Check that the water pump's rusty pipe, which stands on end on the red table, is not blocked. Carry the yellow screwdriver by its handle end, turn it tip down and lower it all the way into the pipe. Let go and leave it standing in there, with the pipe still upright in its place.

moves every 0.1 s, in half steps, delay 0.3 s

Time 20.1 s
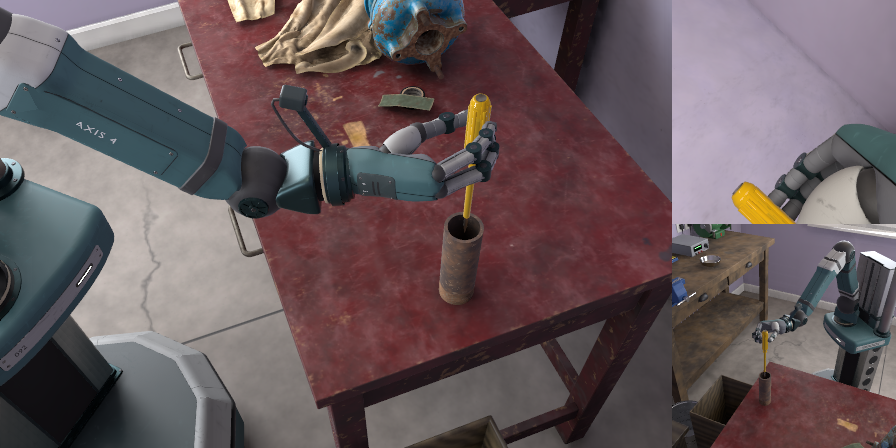C552 R526624376580495560560495420016t515531624i521562625m504562625e397577368

R500572500
R500572500
R500568500
R500556500
R500544500
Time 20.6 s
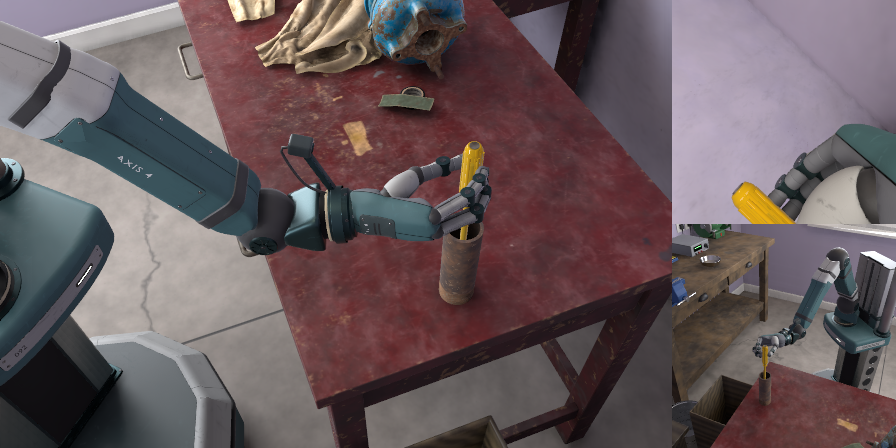C552 R526642376580495560560495420016t515531624i521562625m504562625e408584368

R500532500
R500524500
R500520500
R500516500
R500512500
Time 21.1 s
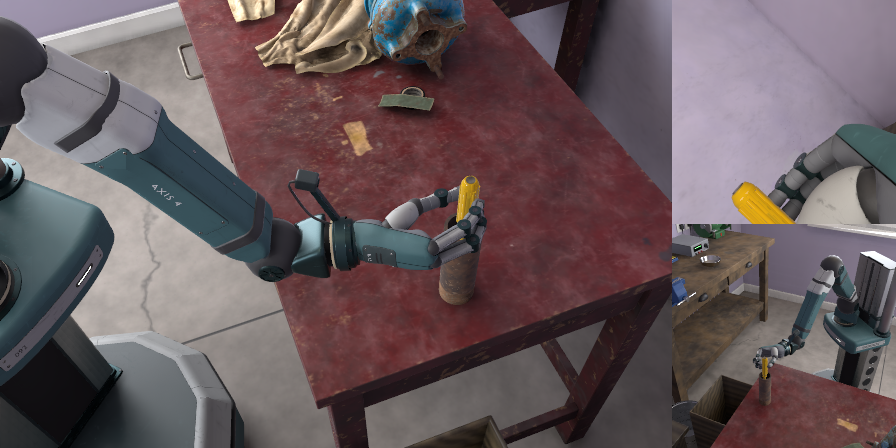C552 R526653376580495560560495420016t515531624i521562625m504562625e416589368

R500510500
R500506500
hold
hold
Rt501509498i500494498m500497499
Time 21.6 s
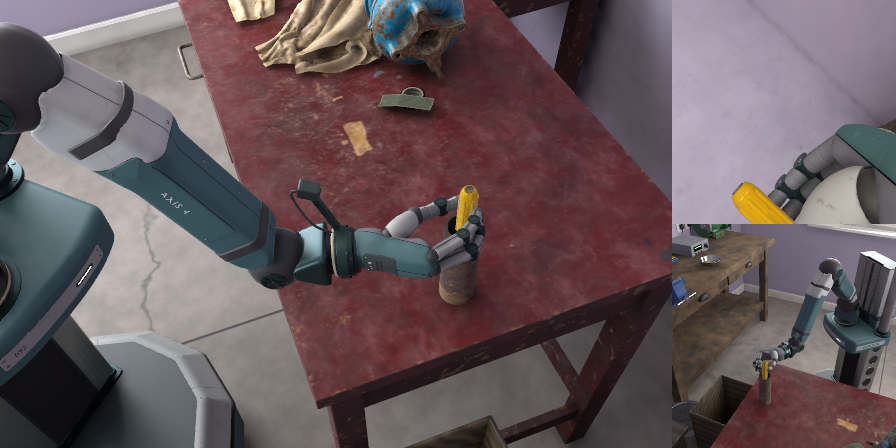C552 R526657376580495560560495420016t515531624i521562625m504562625e418591368

Rt499500500i500499500m500499500
Rt500498500i500502500m500502500
Rt500496500i500504500m500505500
Rt500491500i500511500m500510500
Rt500478499i500523499m500520500
Rt500477499i500524500m500524500
Rm500518500
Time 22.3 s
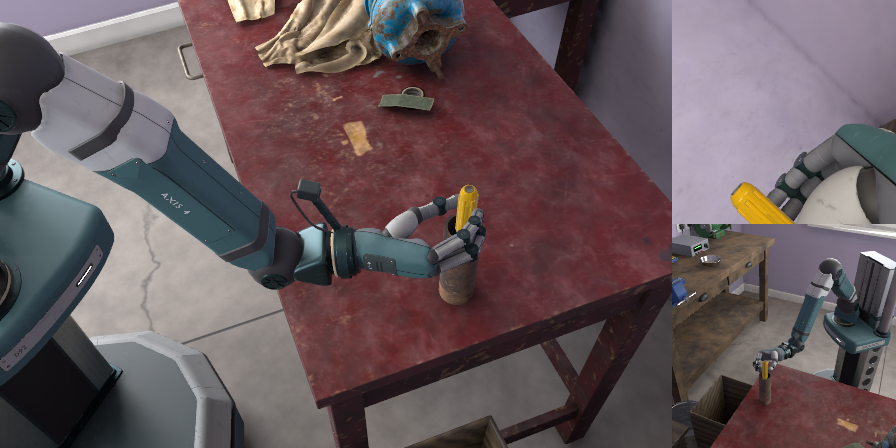C552 R526657376580495560560495420022t515527625i521565625m504565625e418591368

Rt500492500
hold
hold
hold
hold
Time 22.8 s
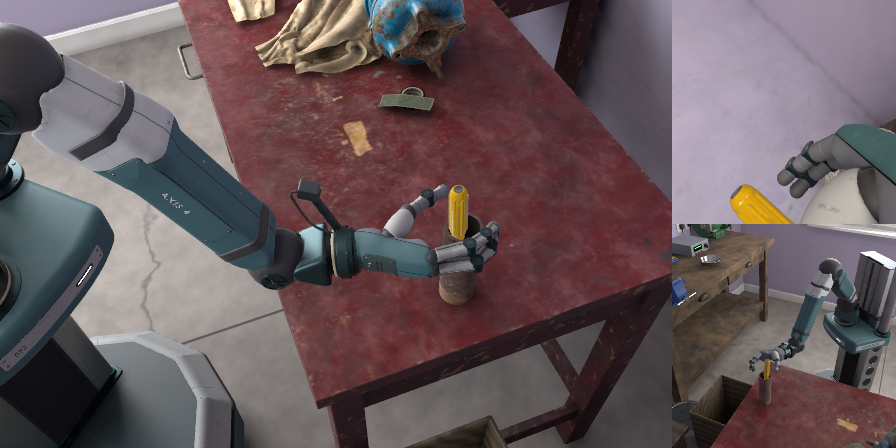C552 R526657376580495560560495420071t515504624i521590625m504589625e418591368

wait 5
R494494497
R485488489500502500500
R472476480500504500500
R462464471500506500500
R452452464500506500500
R444446460500508500500
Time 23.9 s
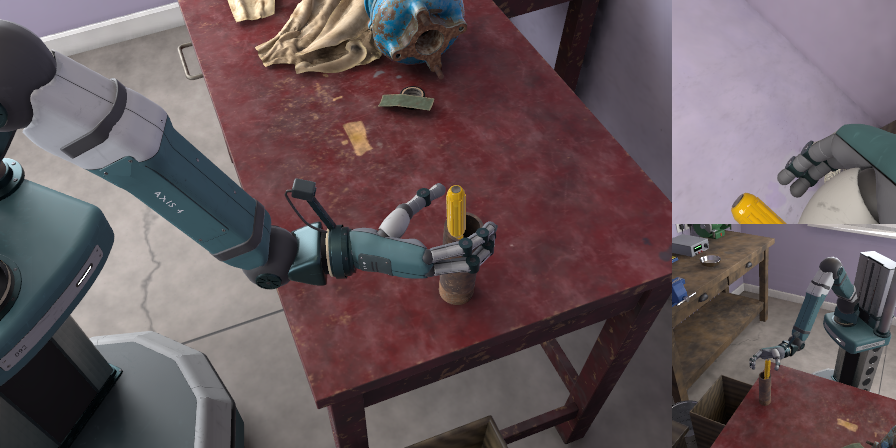C552 R523654374581495559559495419072t515503624i521590625m504590625e415588367

R445446463500508500500
R453450468500506500500
R463456475499506499500
R472464480
R482476487500502500500
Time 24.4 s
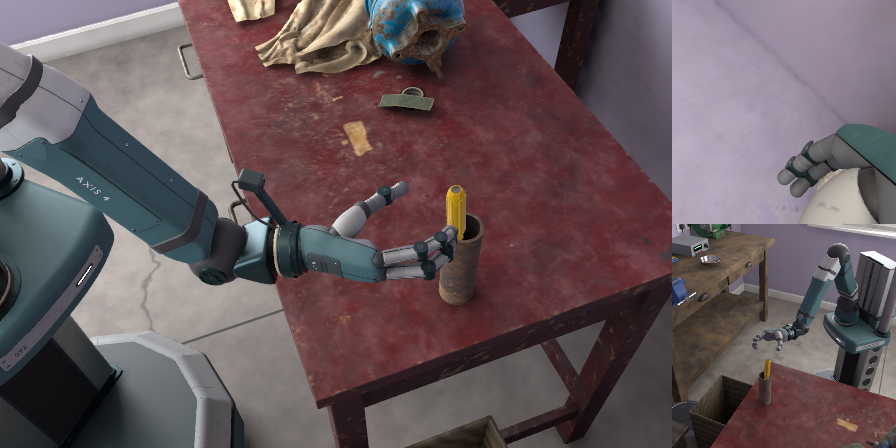C552 R510641364584495553553495415072t515503624i521590625m504590625e398577365

hold
R499498499500500500500
hold
hold
hold
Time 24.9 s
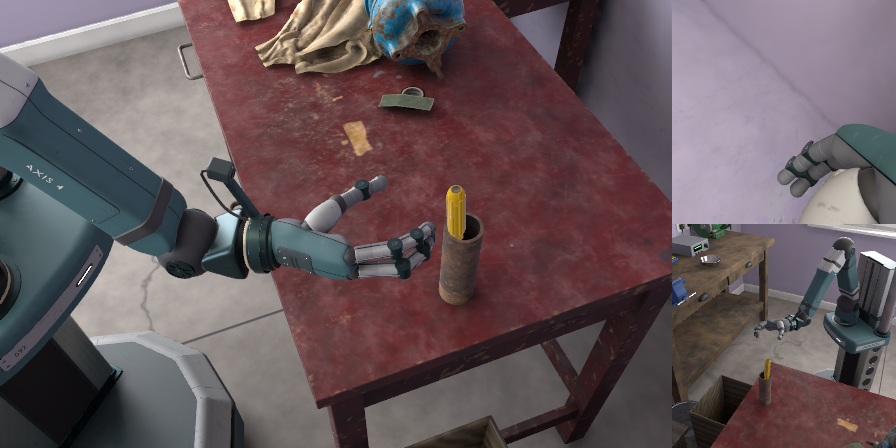C552 R506636361586495551551494414072t515503624i521590625m504590625e391574365

hold
hold
hold
hold
hold
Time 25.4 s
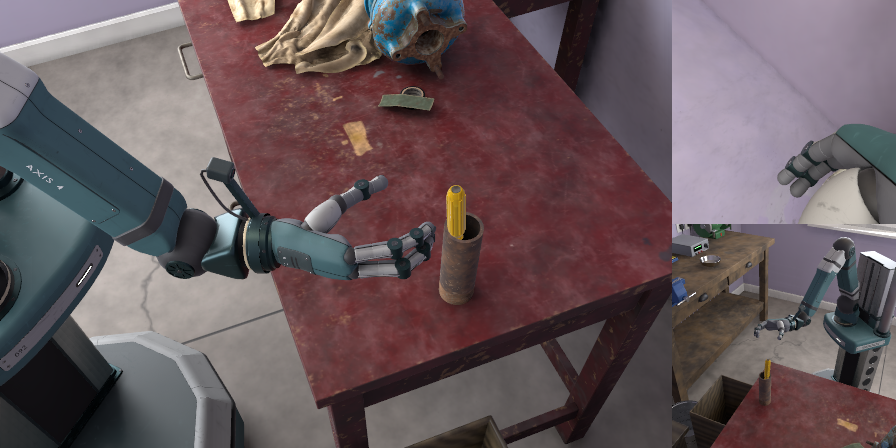C552 R505635361586495551551494414072t515503624i521590625m504590625e391574365

hold
hold
hold
hold
hold
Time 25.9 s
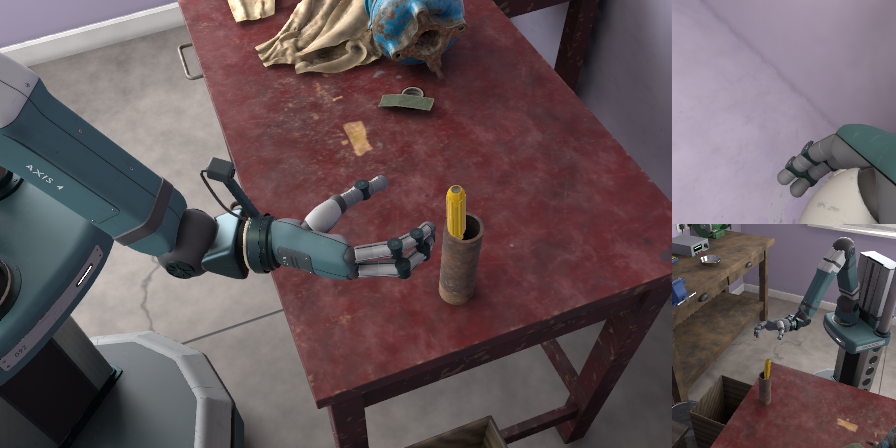C552 R506635361586495551551494414072t515503624i521590625m504590625e391574365

done
